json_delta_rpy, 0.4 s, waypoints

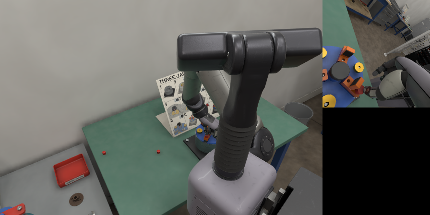R 279 -287 997, 0 0 -100, -96 -28 0, 17, tips 12 19 105, 13 60 106, 5 36 62, -8 34 55. Base. Camera -88 305 1721, 58 -50 -64, -69 -72 -5

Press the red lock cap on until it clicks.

{"arm": {"position": {"x": -0.4, "y": 0.6, "z": -11.6}, "thumb": {"thumb_x": 0.1, "thumb_y": -0.1, "thumb_z": 0.0}, "index": {"index_x": -0.1, "index_y": -0.2, "index_z": 0.0}, "middle": {"middle_x": -0.1, "middle_y": 0.4, "middle_z": -0.2}, "ring": {"ring_x": 0.0, "ring_y": 0.0, "ring_z": 0.1}}, "base": {"forward": 0.1, "left": 0.1, "turn_left": 0.0}}
